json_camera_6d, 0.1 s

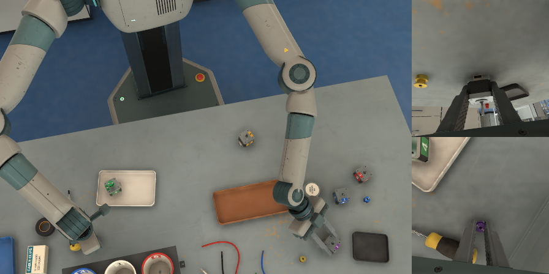R -350 326 1444, 0 38 92, 50 80 -33, 17. L 391 336 1428, 60 67 44, 61 -73 30, 41. Base. Camera 2270, 0 -39 -92
{"right": {"position": [-0.350, 0.326, 1.444], "rotation": [0.869, -0.456, 0.192, 0.495, 0.802, -0.333], "gripper": 0.017}, "left": {"position": [0.391, 0.336, 1.428], "rotation": [-0.525, -0.083, 0.847, 0.607, -0.734, 0.304], "gripper": 0.041}, "base": [0.000, 0.000, 0.000]}

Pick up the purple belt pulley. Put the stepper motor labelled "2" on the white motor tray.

{"right": {"position": [-0.341, 0.307, 1.412], "rotation": [0.869, -0.456, 0.193, 0.495, 0.802, -0.335], "gripper": 0.000}, "left": {"position": [0.383, 0.317, 1.394], "rotation": [-0.518, -0.093, 0.851, 0.621, -0.725, 0.298], "gripper": 0.001}, "base": [0.000, 0.000, 0.000]}
